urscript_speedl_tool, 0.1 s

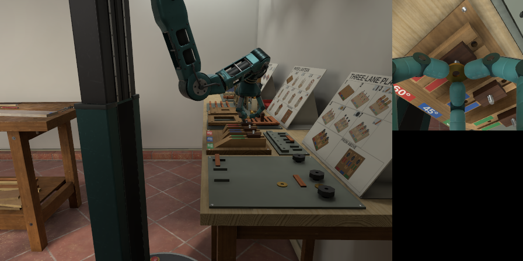R 203 247 1075, 0 100 0, 31 0 -95, 20, tips 0 -20 136, 15 9 136, -15 9 136. Base. Camera 321, 0 26 96, 100 1 0

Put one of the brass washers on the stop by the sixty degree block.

speedl(in_tool([0.005, 0.000, 0.022, 0.00, 0.00, 0.00]), a=5)
rq_move(246)
set_thumb([0.000, 0.000, 0.000])
set_index([0.000, 0.000, 0.000])
set_middle([0.000, 0.000, 0.000])
set_base([0.000, 0.000, 0.00])
